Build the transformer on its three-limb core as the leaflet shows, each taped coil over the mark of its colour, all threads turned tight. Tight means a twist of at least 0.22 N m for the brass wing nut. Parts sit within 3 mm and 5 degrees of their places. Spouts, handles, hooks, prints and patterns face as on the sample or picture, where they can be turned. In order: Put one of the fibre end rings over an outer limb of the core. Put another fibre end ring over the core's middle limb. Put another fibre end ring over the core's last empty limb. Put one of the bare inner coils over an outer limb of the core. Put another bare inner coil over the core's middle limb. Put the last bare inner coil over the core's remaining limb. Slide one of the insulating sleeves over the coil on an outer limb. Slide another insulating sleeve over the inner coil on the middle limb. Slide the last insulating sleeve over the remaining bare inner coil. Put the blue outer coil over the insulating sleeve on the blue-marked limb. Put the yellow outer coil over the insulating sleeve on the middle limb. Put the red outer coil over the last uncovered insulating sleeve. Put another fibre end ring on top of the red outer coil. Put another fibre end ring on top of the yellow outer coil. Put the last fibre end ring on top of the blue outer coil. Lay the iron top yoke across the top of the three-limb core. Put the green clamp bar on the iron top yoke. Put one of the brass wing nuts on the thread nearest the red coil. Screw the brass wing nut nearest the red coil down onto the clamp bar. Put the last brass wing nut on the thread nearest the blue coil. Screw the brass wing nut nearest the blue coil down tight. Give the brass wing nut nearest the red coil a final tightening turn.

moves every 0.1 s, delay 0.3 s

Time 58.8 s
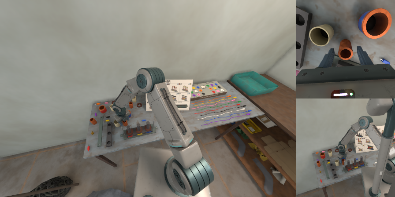C549 R449692355500600500574500567059e500564336 E506549

R500500500500500500471
hold
hold
hold
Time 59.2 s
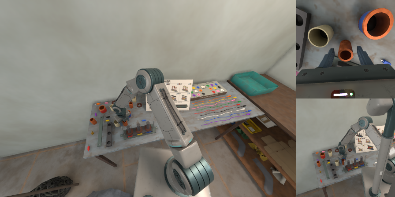C549 R449693355500600500574500567057e500564336 E506549

R500499500
R501494499
R501487498500499500490
R502475496
R504464494500498500500e517477491
R507456491500496500500e523471487
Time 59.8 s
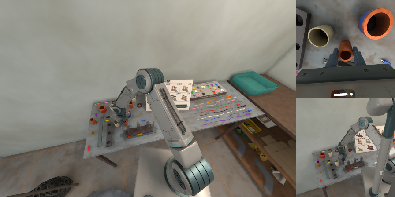C549 R449692355500600500574500567037e500564336 E506549

R509452487500495500500e524468483
R510450484500494500500
R510450483500494500500
R512454480500493500500
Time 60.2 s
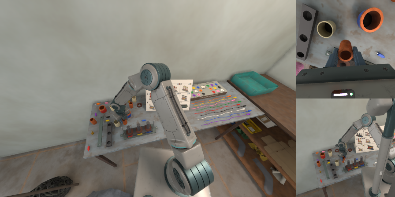C549 R451680353500600500572500570037e506555332 E506549

R514459477499492500500
R517476473499490499500
R518494473500490499500
R513508479500492499500
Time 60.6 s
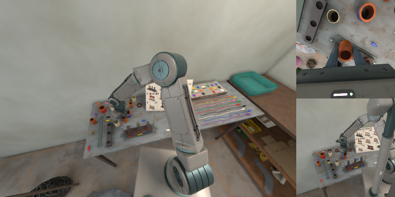C549 R455660346500600500566500575037e515542323 E506549

R507510487500495500500
R503507495
hold
hold
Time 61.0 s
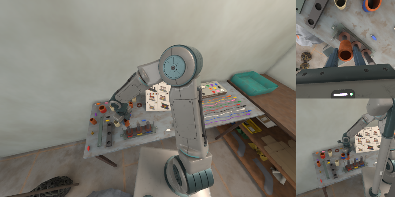C549 R461656336501600500556499583037e520535316 E506549

hold
R501504500
R501508499500500501500
R501511499
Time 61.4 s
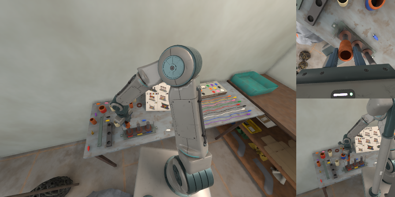C549 R462657335500600500554500584037e520536316 E506549

R500510500
R500513500
R500517500
R500525500
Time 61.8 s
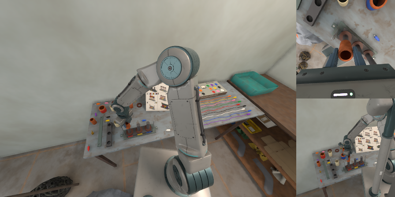C549 R462661335500600500554500584037e519536317 E506549

R500532500
R500535500
R500533500
R500525500
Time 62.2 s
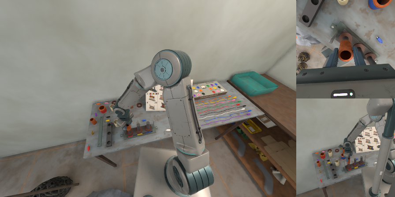C549 R462669335500600500554500584037e515540320 E506549

R501517500
R500508500
Re501503504
hold
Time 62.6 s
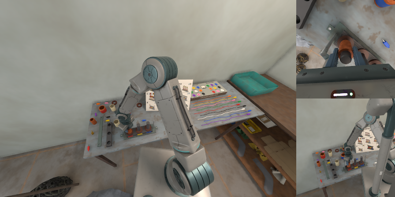C549 R462682335500600500554500584037e508547325 E506549

hold
hold
R501500500500500500523
hold
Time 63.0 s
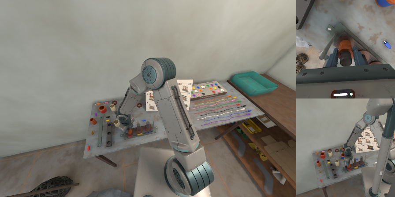C549 R462683335500600500554500584037e507549327 E506549

hold
hold
R500496500
R500490500
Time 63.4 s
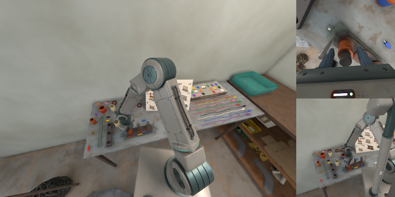C549 R462683335500600500554500584060e507549327 E506549

R500478500
R500466500
R500455502
R500450506
R499460519
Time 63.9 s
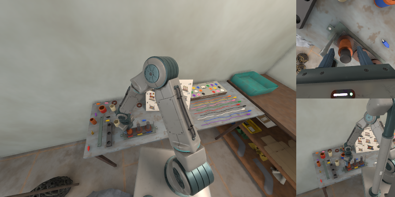C549 R462679335500600500554500584060e509546325 E506549

R497482537
R495504551
R494516555
R495519553
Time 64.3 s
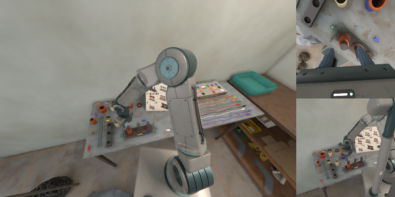C549 R461661338499600500554500584060e519538319 E506549

R495520553
R495520554e497535531
R495520554
R495520553
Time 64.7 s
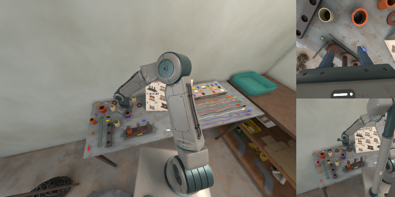C549 R460665358500600500554501584060e519547330 E506549

R495520552
R495519550
R496518547
R497514539
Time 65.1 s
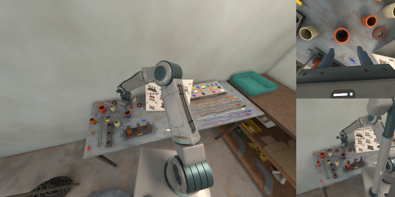C549 R458673380500600499554501584060e518562342 E506549

R497510528
R498505516
hold
R500500501
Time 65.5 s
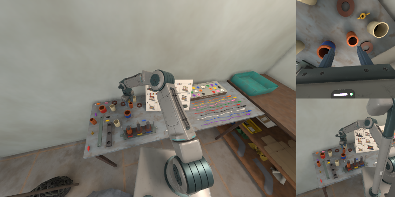C549 R456680398500600499554501584060e514577349 E506549

hold
R500500500
R500501500
R501505501
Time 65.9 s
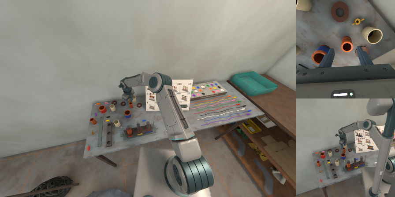C549 R456682403500600500554500584060e513580351 E506549

R502511501
R503519502
R502525501
R501523500
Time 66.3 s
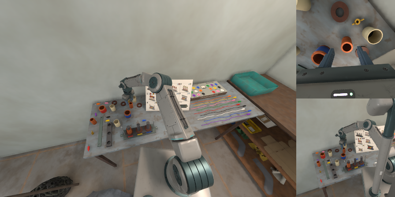C549 R456683403500600500554500584060e513581351 E506549

R500516500
R500508500
hold
hold
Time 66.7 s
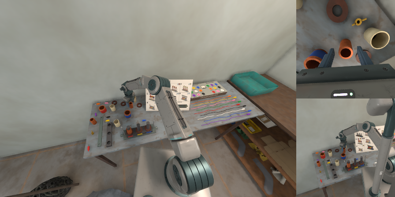C549 R457692403500600500554500584060e512586352 E506549

hold
R501500500500500500471
hold
hold
hold
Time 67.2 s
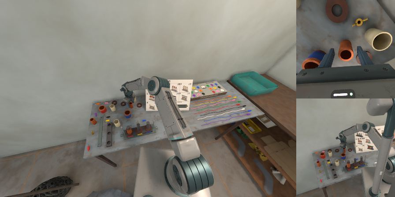C549 R457693403500600500554500584060e512587353 E506549

R500496499
R501490498e504493499
R502479494500500500490e507484497
R505469487e511472493
R509463476e514460488
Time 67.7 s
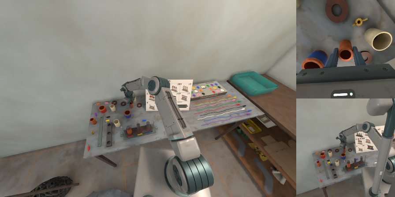C549 R457693403500600500554500584037e512587352 E506549

R513462466e517453483
R516466458e518452479
R517470454e517454477
R518474452e516457475
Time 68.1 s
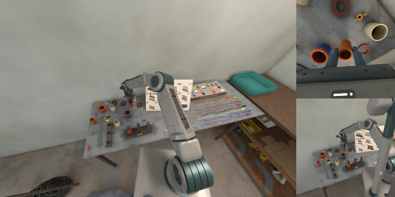C549 R459682398500600500554500584037e516577350 E506549

R518476451e515460473
R518478450e514463470
R518478450e513464468
R519478450e512466467
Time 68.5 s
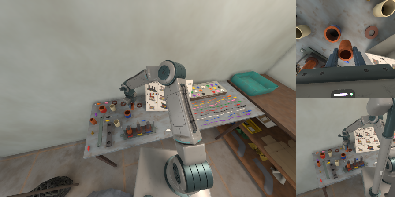C549 R465670381500600500554500584036e523558341 E506549

R519479450e512467465
R518484452e510472466
R517491454e507478469
R514497462500500499500
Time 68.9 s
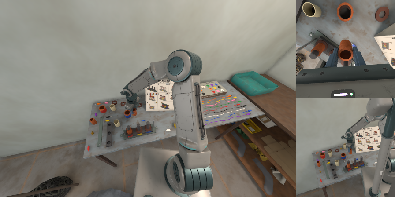C549 R472661361500600500554500584036e528543328 E506549

R510500473
R505501484
hold
hold
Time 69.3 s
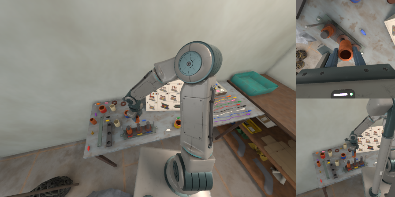C549 R479657343500600500554500584036e531533315 E506549

hold
R500503500500500501500
R501507500
R501510500
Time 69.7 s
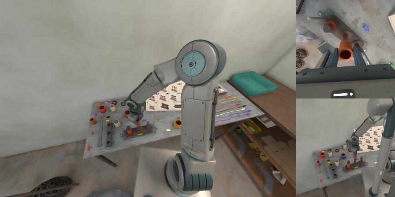C549 R480658339500600500554499584036e531532313 E506549

R500511500
R500513500
R500517500
R500525500
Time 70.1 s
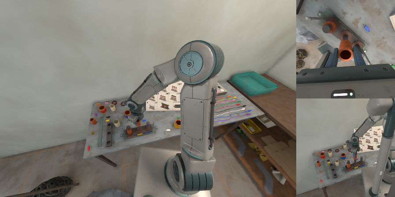C549 R480660339500600500554500584036e530533314 E506549

R500533500
R500535500
R500532500
R500524499
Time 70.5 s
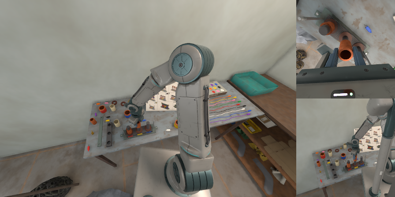C549 R480667339500600500554500584037e527536319 E506549

R500516500
R500508500
hold
hold
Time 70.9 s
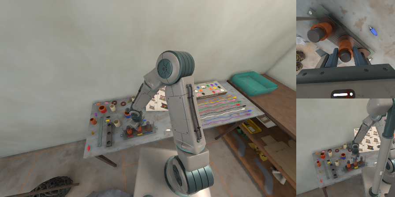C549 R480681339500600500554500584036e518543326 E506549

R500500500500500500523
hold
hold
hold
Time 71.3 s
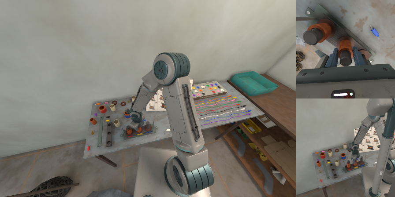C549 R480683339500600500554500584036e517544326 E506549

R501499500
R501493500
R500483500
R499469500
R496459500
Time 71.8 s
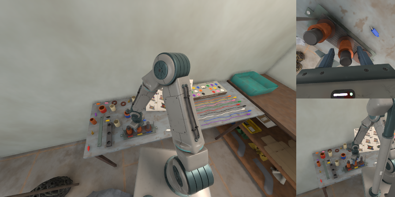C549 R480683339500600500554500584059e517544326 E506549

R483457503501500501500
R467462506501500502500e507491489
R452474509501500503500
R445484511502500504500
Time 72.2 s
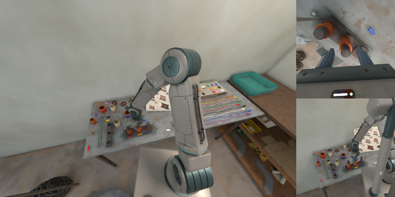C549 R480672339500600501554500584059e524538321 E506549

R441493511502500504500
R440499511502500504500
R441507512502500504500
R443512512503500504500
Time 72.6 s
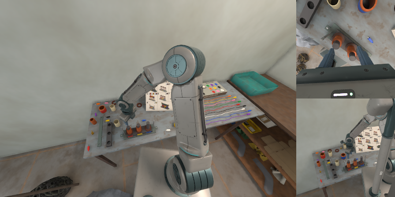C549 R463660342496600503554500584059e522537319 E506549

R443516511503500504500
R443517511503500504500e463532513
R443518511502500504500
R444517512502500504500
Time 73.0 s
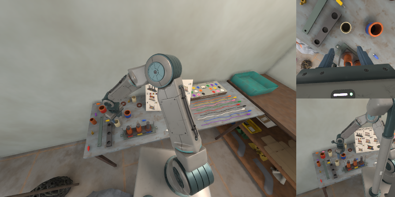C549 R440662347491599505554500584059e509546324 E506549

R443517511503500504500
R443517511503500504500
R443518511503500504500
R444517512503500504500
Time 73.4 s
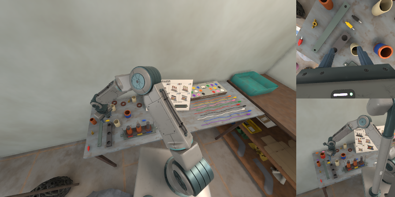C549 R417669352487599508554501584059e494559329 E506549

R447516511503500504500
R452514510502500504500
R464511508
R476507506501500502500
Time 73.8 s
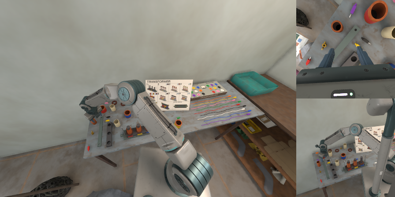C549 R394676356482598512554500584059e479576328 E506549

R488503503
hold
hold
hold
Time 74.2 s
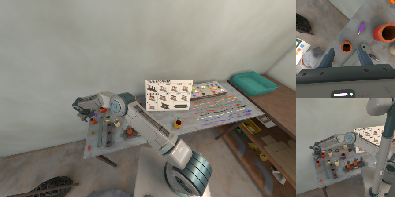C549 R379681359479597513554500584059e469591325 E506549

hold
R502505501
R504512501
R504521501
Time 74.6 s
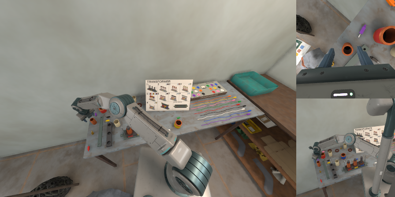C549 R378681360479597514554500584059e468592325 E506549

R503526501
R502524501
R501518500
R500509500
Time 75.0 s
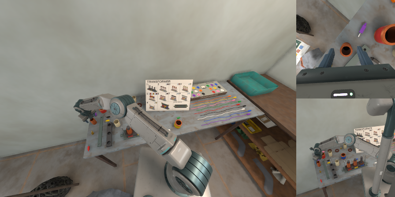C549 R379687360479597514554500584059e468594326 E506549

hold
hold
hold
hold
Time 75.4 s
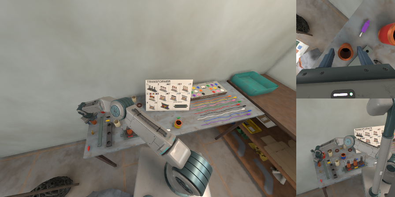C549 R379693360479597514554500584059e467598326 E506549

R500499500500500500471
hold
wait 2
R501498500
R502493500500499500500
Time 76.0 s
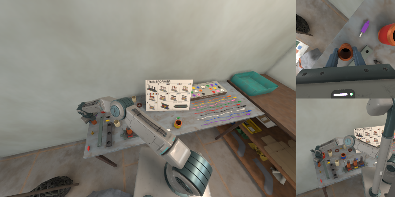C549 R379693360479597514554500584036e467598326 E506549

R504485500500498500490e509488505
R514476498500495500500
R527471496500492500500
R540471494500488500500
R550476493500485500500
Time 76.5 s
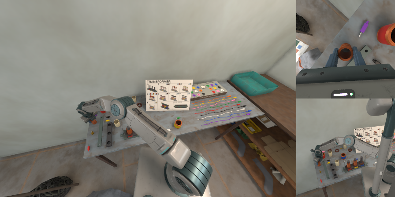C549 R380691360478597513553500585036e468596326 E506549

R554481492500483500500
R555482492500482500500
R555482492500482499500
R555482492500482499500e550472512
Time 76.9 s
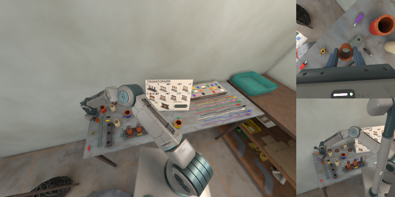C549 R394680358476597510540500592036e481579332 E506549

R555482492500483500500
R555482492499483500500
R555482492499482499500
R555483492500482499500
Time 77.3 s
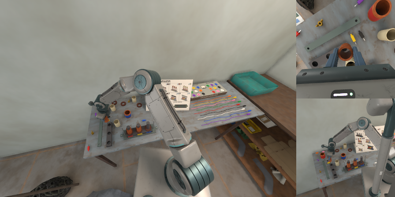C549 R415673355475597505517499599036e500564336 E506549

R556483492500482500500
R556483492500482500500e557489499
R556483492499482500500
R555483493499483499500
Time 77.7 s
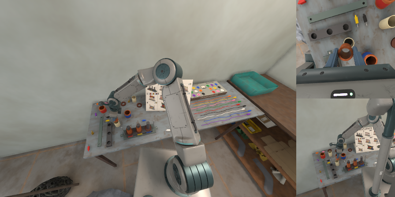C549 R437666351474597499493500600036e520556338 E506549

R556485492499483499500
R556488492500482500500
R557494492500482500500
R557499493500482500500e553506490
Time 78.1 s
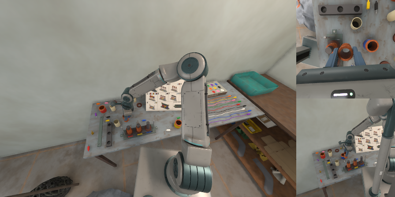C549 R459659348475597492469500595036e543551336 E506549

R554502493499483499500
R549502494499485500500
R536502495500489500500
R524501496500492500500
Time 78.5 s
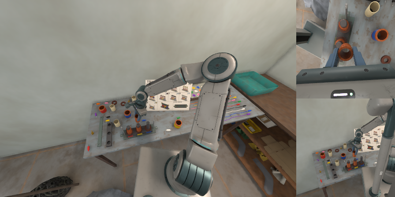C549 R481656345478597487447499585036e564550331 E506549

R511501498
R504500500
hold
hold
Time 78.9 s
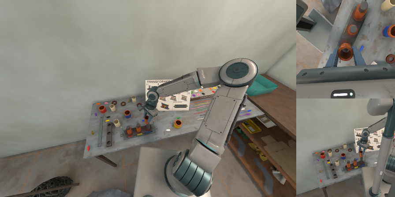C549 R497657343480597483433499575036e577553327 E506549

R500503501
R500507501
R499510501499500501500
R500510500
R500513500
